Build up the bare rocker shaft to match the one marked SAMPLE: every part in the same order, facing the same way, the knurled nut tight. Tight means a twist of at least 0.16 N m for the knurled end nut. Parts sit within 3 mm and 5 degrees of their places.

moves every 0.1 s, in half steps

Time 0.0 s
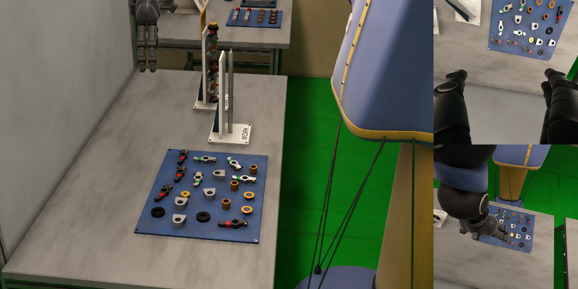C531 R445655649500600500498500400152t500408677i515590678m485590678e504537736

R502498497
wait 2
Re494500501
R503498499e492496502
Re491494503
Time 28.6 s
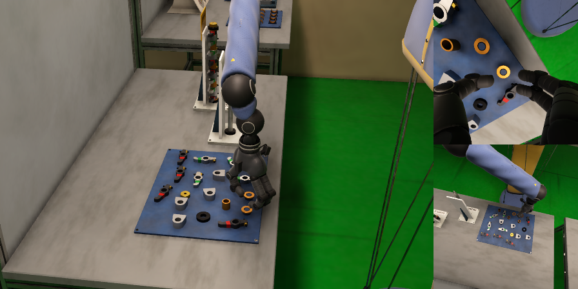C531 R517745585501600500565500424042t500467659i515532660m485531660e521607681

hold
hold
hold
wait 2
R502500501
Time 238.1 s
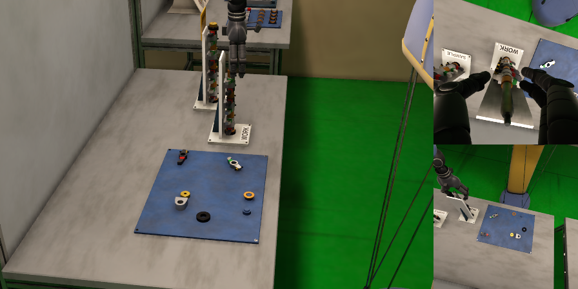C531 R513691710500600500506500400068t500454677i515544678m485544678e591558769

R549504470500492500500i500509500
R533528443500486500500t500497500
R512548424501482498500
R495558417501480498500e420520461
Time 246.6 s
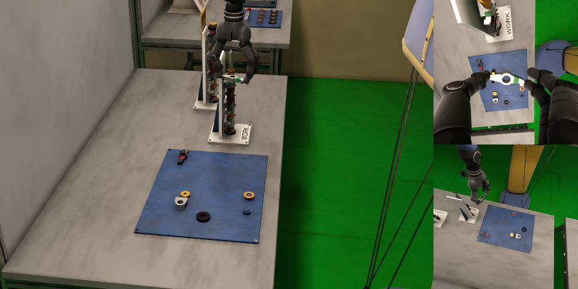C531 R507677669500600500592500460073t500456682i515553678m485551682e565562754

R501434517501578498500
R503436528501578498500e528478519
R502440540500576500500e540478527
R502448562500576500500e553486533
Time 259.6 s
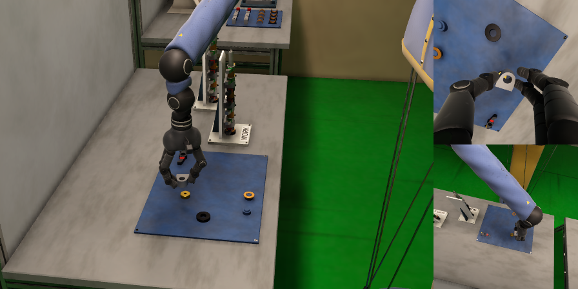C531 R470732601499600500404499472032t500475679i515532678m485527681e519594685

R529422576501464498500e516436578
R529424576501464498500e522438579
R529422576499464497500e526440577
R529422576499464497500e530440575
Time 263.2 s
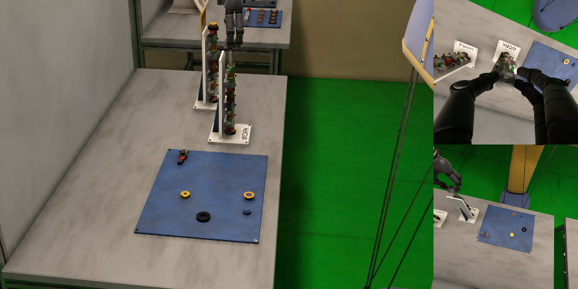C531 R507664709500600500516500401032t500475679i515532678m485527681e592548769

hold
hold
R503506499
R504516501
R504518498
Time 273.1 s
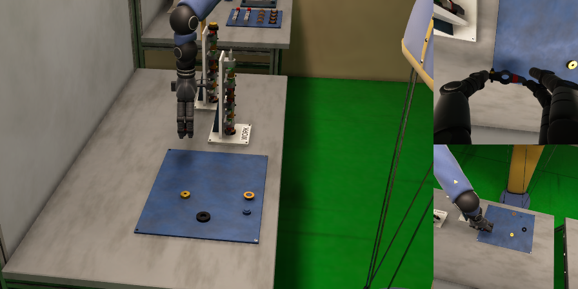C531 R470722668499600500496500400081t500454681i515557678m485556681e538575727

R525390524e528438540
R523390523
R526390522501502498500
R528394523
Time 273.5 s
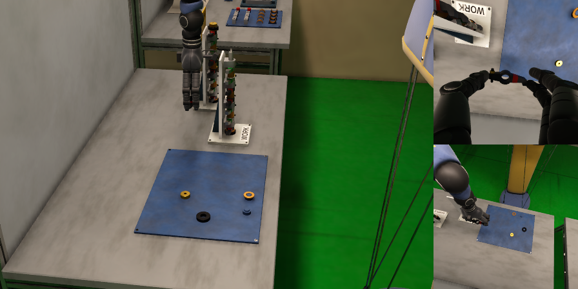C531 R474701673499600500495500400081t500454681i515557678m485556682e546562737

R525390524501502498500e536444533
R525392524e537446532
R528390526499502497500e541450532
R534394532
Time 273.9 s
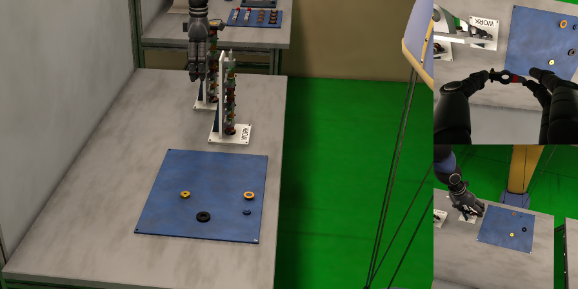C531 R480678679499600500494500400081t500454681i515557678m485556682e556550746

R543404540501502498500
R554420553
R565436562501502498500
R573458570e583494552
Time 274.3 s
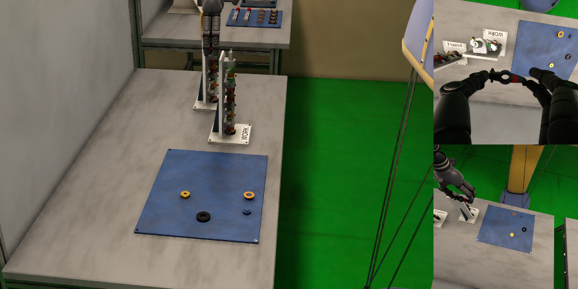C531 R493660692498600500493500400081t500454681i515557678m485556682e572544757

R576478574e589504554
R572494569e583516548
R565506562499502497500e574520540
R541518536
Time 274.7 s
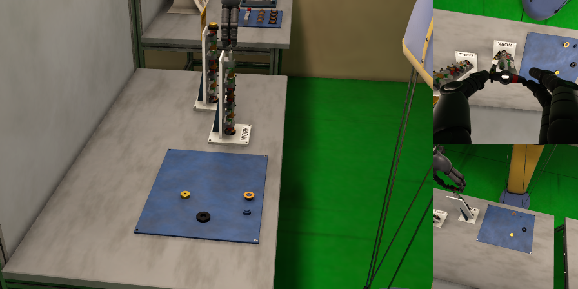C531 R507660707499600499492499400081t500454681i515557678m485556682e591546768

R516524513
R503520499
R501510496
hold
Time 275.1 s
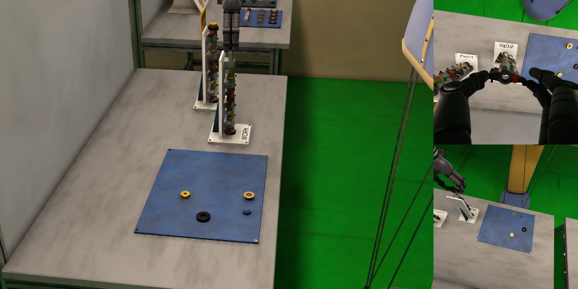C531 R507664708500600500492500400081t500454681i515557678m485556682e592548769

R506496499
R506496499
hold
hold
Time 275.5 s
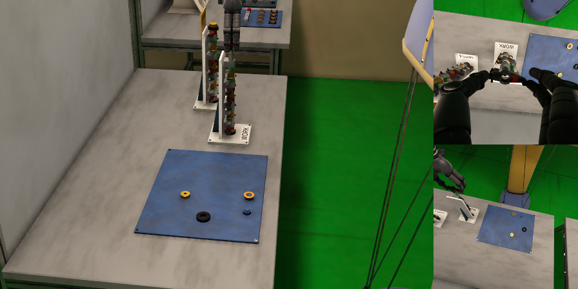C531 R508664708500600500492500400081t500454681i515557678m485556682e592548769

hold
R501496496
R501496496
hold
hold
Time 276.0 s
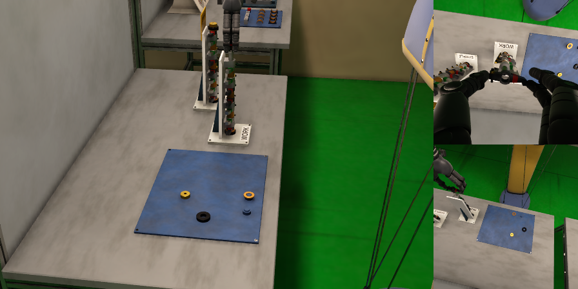C531 R507664708500600500492500400081t500454681i515557678m485556682e592548769

R503506499
R503514502
R503518499
R503516499
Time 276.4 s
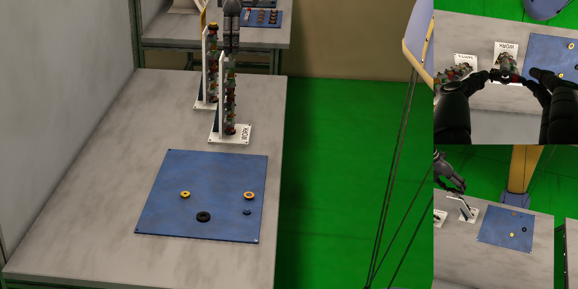C531 R508667708500600500492500400081t500454681i515557678m485556682e591549769

R503514499
R502512497
R502512497
R502510497
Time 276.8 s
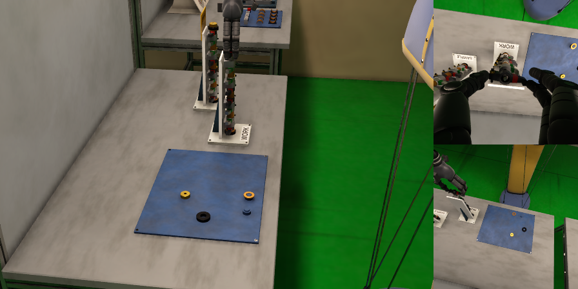C531 R508672708500600500492500400081t500454681i515557678m485556682e590551769

hold
hold
hold
hold
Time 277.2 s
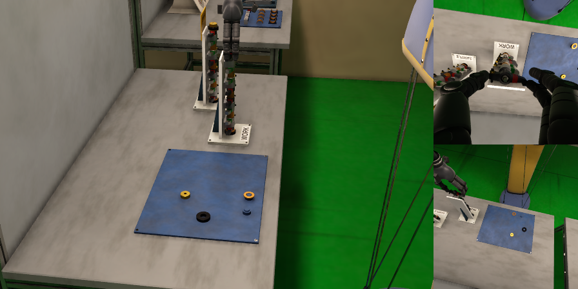C531 R508673708500600500492500400081t500454681i515557678m485556682e590551769

hold
R504496498
hold
hold
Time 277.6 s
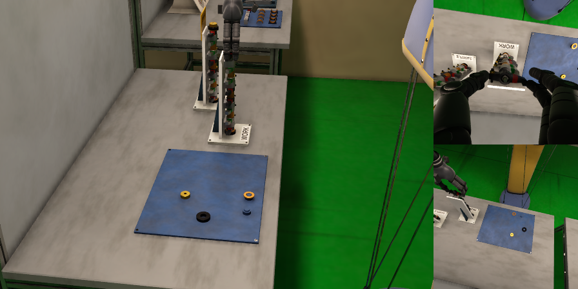C531 R508673708500600500492500400081t500454681i515557678m485556682e590551769

R503506499
R503516499
R503516499
R501510498
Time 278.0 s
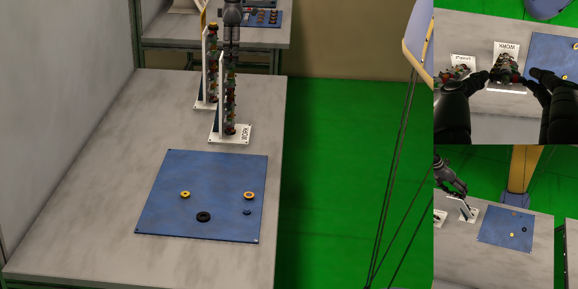C531 R508676708500600500492500400080t500454681i515557678m485557682e590552769

hold
hold
hold
R504496498t500504500i500502500m500491500
Rt500491502i500510502m500502501
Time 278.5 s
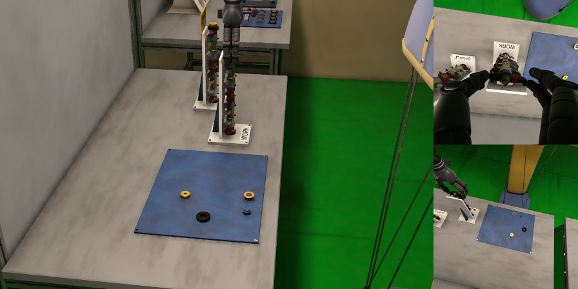C531 R508677708500600500492500400081t500454681i515557678m485557682e590553769

Rt500477501i500517502m500518500
Rt500459496i500527500m500525498
Rt500464495i500519500m500529496
Rt500479495i500515498
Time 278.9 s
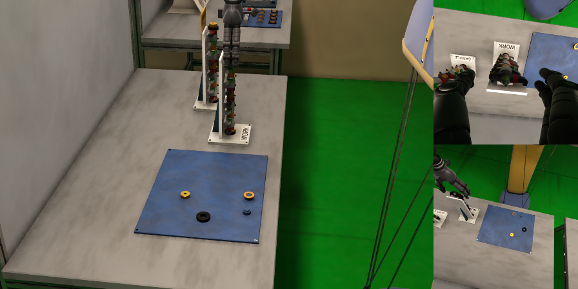C531 R508676708500600500492500400142t500417680i515583679m485580681e590553769

Rt500489497i500508499
Rt500495498
Rt500498499
R509494497t500509500i500491500m500492500
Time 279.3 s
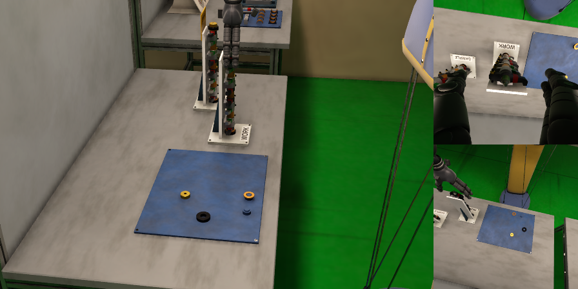C531 R508676708500600500492500400152t500408677i515591678m485590679e590553769

R523490494t500512500i500488500m500489500e514496507
R540484490t500511499i500489499m500490499
R554478488t500509499i500490499m500491499
R554488476500498500500t500507499i500489499m500490499
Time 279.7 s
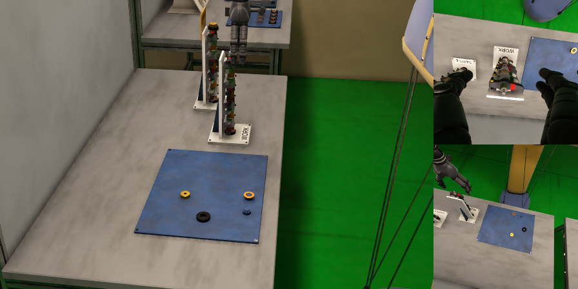C531 R515674707500600500492500400133t500421677i515577678m485577678e595552771

R542504458500492500500t500507500i500488500m500489500
R521520442501490498500t500506500i500488500m500488500
R503532435501488498500t500507500i500487500m500488500e446500476
R494538433500486500500t500507500i500488500m500488500e441502470
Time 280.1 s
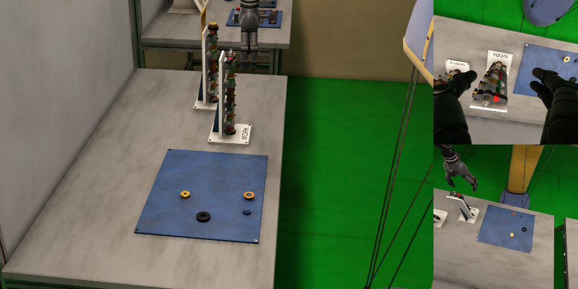C531 R521678696500600500499500400110t500430677i515562678m485563678e589553768

R492538432500486500500t500508500i500488500m500488500
R495538435498488499500t500509500i500488498m500488500
R494536436497488501500t500509500i500488494m500488496
R495540435499488502500t500509500i500488488m500488490
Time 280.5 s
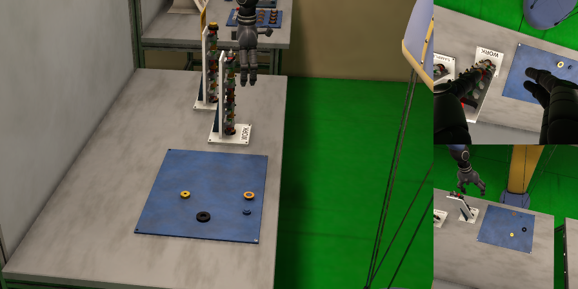C531 R518687682500600500509500400085t500440676i515546676m485548677e576555761

R495540435499488502500t500510500i500487484m500487483e442514464
R495538435499488502500t500510500i500490488m500489486e443516460
R496538433500486500500t500512493i500496494m500496493
R500540435500486500500t500512487i500498498m500497497
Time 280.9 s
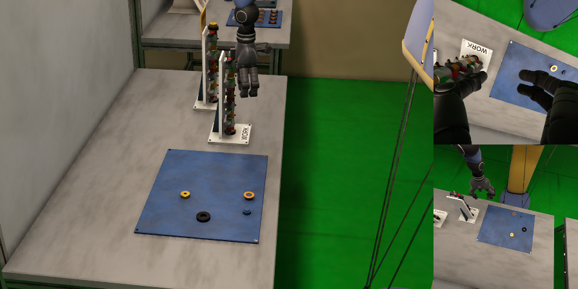C531 R517697668501600501518501402058t500453675i515533660m485533661e561559751

R500536435499488502500t500512483i500499500m500498499
R503538435499488502500t500509491m500500499
R505538434499488502500t500502502i500497499m500498499e454528457
R505540434499488502500t500498503i500499500m500499500e455528456
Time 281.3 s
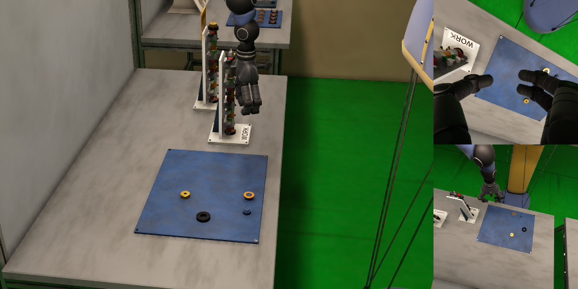C531 R517706654500600501527501404044t500465662i515531660m485532660e549565741

R506540432500486500500t500501497e454532453
R505540434500486500500e457534450
R505538434499488502500t500502497i500498499m500498499e459530449
R507538435499488502500t500501498i500501500m500501500
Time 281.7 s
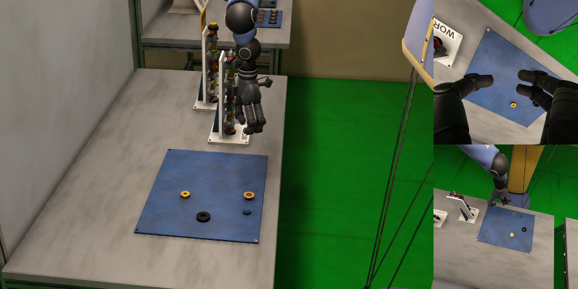C531 R518716640500600501537501407043t500466659i515531660m485531660e538571728

R504538436499488502500t500501499m500501500
R505538434498488499500
R505538434500486500500
R505540434499486502500e468532443
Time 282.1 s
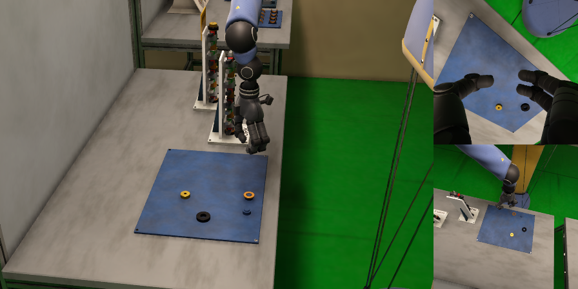C531 R519725626500600500546500411043t500467659i515531660m485532660e530579715

R505540434499488502500e470534440
R504540436500488500500
R506540437500488500500
R507542442499488502500
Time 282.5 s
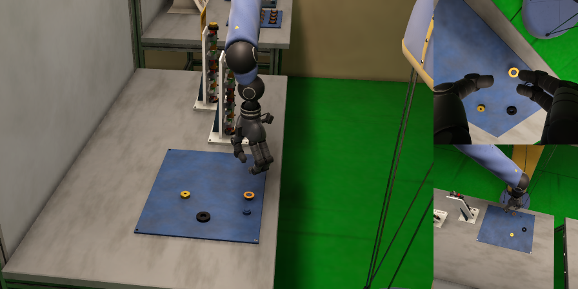C531 R519734612501600501554500416043t500467659i515532660m485532660e524587701

R505544453499490502500
R505542467
R502536482499498502500e497524479
R502526494e501518488
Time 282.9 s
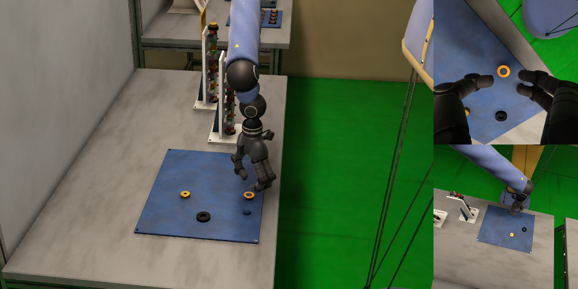C531 R520743604501600500558500418043t500467659i515532660m485532660e522594693

R499514497
R503506499
hold
R502498497
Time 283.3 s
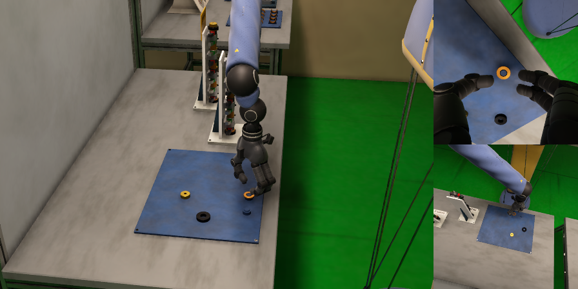C531 R520746604500600500558500419043t500467659i515532660m485532660e522596693

hold
hold
hold
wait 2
R502498501
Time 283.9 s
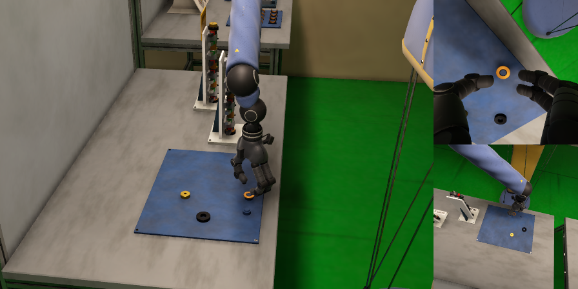C531 R520746604500600500558500419043t500467659i515532660m485532660e522596693

hold
hold
hold
R499512502
R498526503
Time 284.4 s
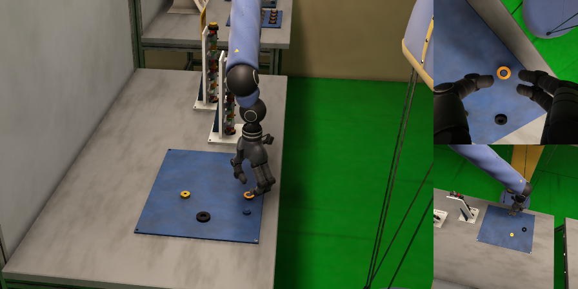C531 R520747604500600500558500419043t500467659i515532660m485532660e522597693

R499534504
R501534503
R502524501
R501514498
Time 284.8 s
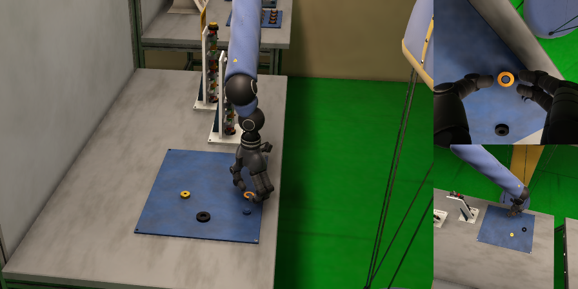C531 R519754605500600500558500419043t500467659i515532660m485532660e523602692

hold
hold
hold
Rt500506500i500495500m500495500
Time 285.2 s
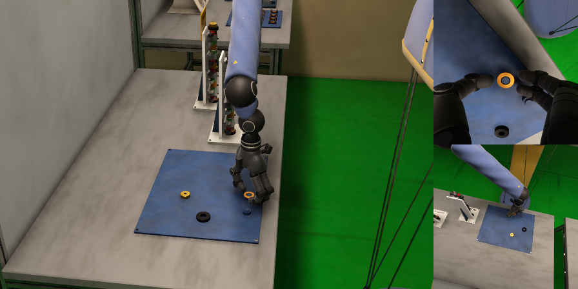C531 R519756605500600500558500419043t500467659i515532660m485532660e524602692

hold
Ri500495500
Rt500503500i500495500m500495500
Ri500495500m500496500
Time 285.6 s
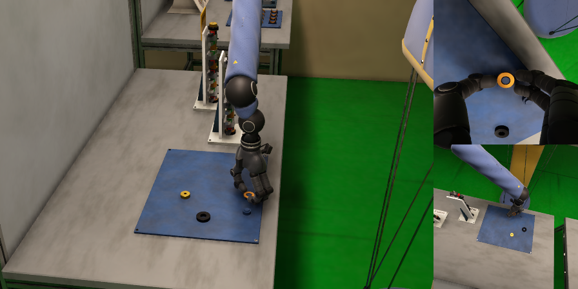C531 R519756605500600500558500419031t500473659i515526660m485527660e524602692

Rt500502500i500495500m500496500
Rt500503500i500495500m500496500
Rt500503500i500495500m500496500
Rt500504500i500495500m500496500
Rt500499500i500501500m500496501
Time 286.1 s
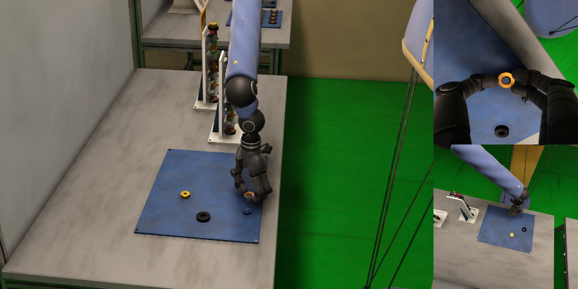C531 R519755605500600500558500419023t500475659i515520660m485521660e524602692

Rt500500499i500499499m500500501
Rt500502498i500498498m500499499
Ri500497499
Rt500503499m500499499
Ri500498500
hold
Ri500497500
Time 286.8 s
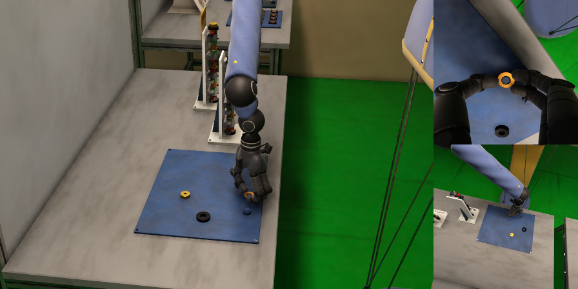C531 R519755605500600500558500419022t500476658i515520660m485520660e524602692

R503494499t500503499i500497499m500498499
R503486499
R501472498e494478501
R501458498
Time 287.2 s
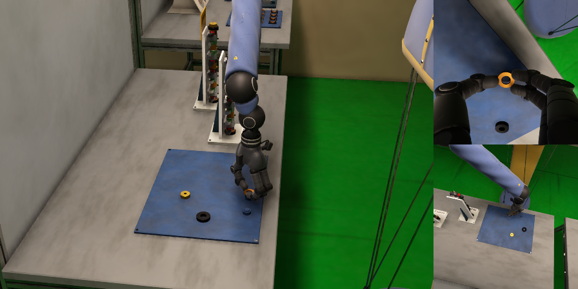C531 R519751605500600500558500419021t500476658i515519660m485520660e523600692

R501442510501502498500
R500428526501506498500
R496420543500510500500
R492416559500512500500e521438569
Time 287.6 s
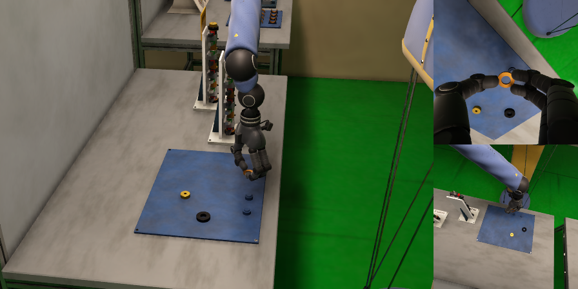C531 R518736613500600499554500416021t500476658i515519660m485520660e524590701

R492418569501514498500e527434575
R494418570501516498500e532438574
R495418569501516498500e536438572
R494416568503516499500
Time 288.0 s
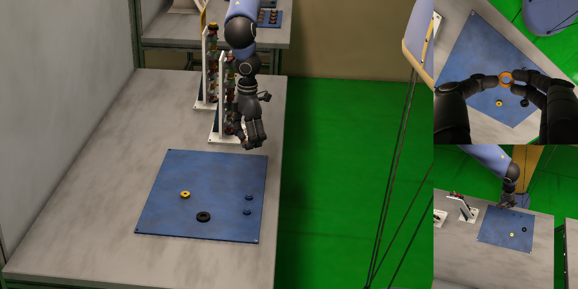C531 R517718629500600499544500410021t500476658i515519660m485520659e531576717

R492416569503516499500
R492418569500516500500
R492416569500516500500
R492418569501514498500
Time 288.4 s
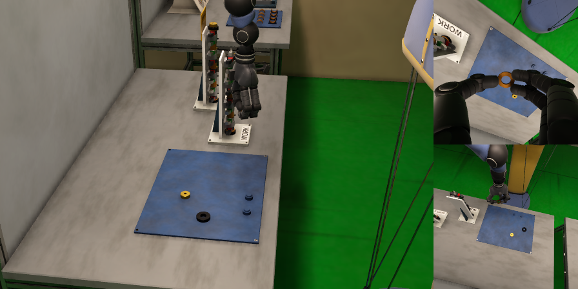C531 R515702642499600499534500406021t500476658i515519660m485520659e543564734

R492416569501516498500e555444555
R492416569501516498500
R492418569503516499500
R493420572503516499500
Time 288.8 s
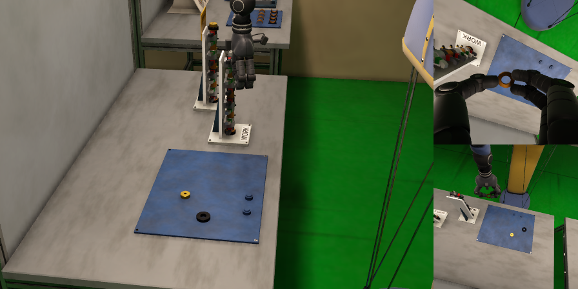C531 R513683660499600500521500402021t500476658i515519660m485520659e556553747

R491424575501514498500e566464549
R489432582501514498500
R489440589503514499500
R490450594503512499500
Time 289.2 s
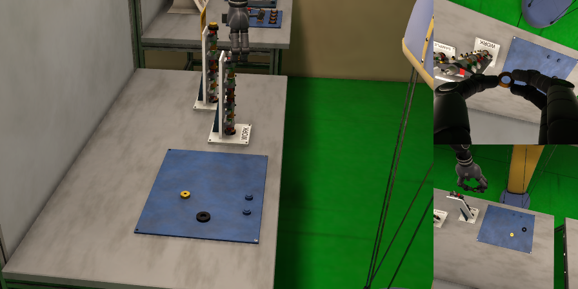C531 R511670677499600500511500401021t500476658i515519660m485520659e572547758

R490464599501510498500e569496541
R489478600501510498500e566500539
R490490599503510499500e559508534
R491502590503508499500e549514528
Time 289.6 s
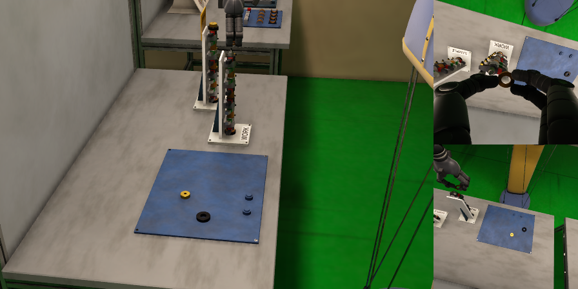C531 R508665699500600499504499400021t500476658i515519660m485520659e587547766

R495514566e529512514
R498524532502502501500
R498522506
R502514497
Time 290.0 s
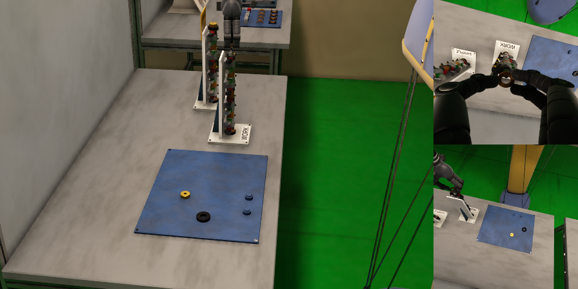C531 R507670709500600499501499400021t500476658i515519660m485520659e590549768

R502506497
R504500498
hold
hold
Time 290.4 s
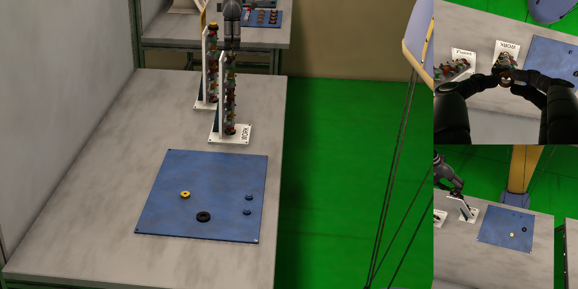C531 R507671709500600500501500400021t500476658i515519660m485520659e590549768

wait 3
R502496497
hold
R502496497
hold
hold
R502508497
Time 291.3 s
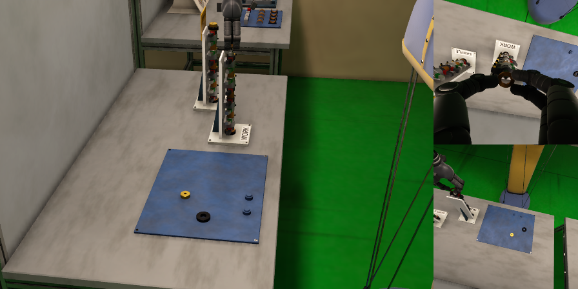C531 R507671709500600500501500400021t500476658i515519660m485520659e590549768

R502520497
R501524498
R501520498
R502516497
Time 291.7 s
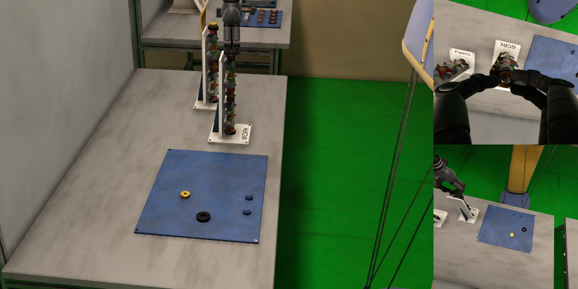C531 R507676709500600500501500400021t500476658i515519660m485520659e589551768

R504514498
R502506497t500502500i500497499m500498499
hold
R502496497
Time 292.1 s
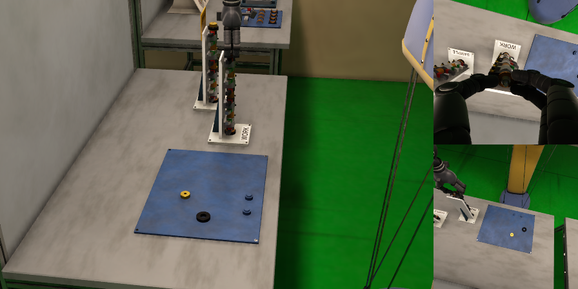C531 R507678709500600500501500400021t500476659i515519660m485519659e588552768

hold
Ri500498499
Rt500501500i500499500m500499500
Rt500499500i500501500m500501500
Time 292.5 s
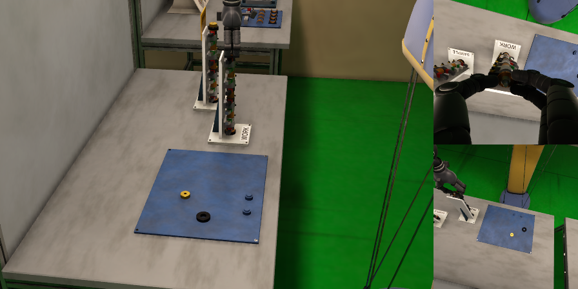C531 R507678708500600500501500400021t500476659i515519660m485519659e589552768

Rt500498500i500503500m500503500
Rt500496500i500504500m500504500
Rt500495500i500505500m500505500
Rt500492500i500511500m500510500
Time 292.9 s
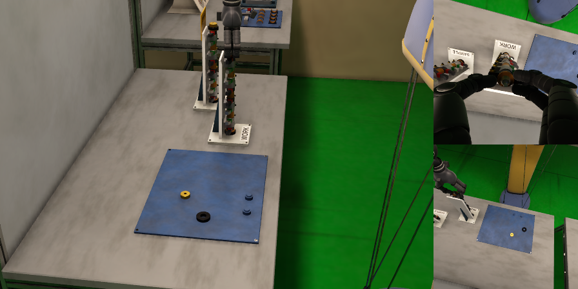C531 R507678708500600500501500400030t500471659i515523660m485524659e589552768

hold
Rm500507501
Rt500499499
hold
hold
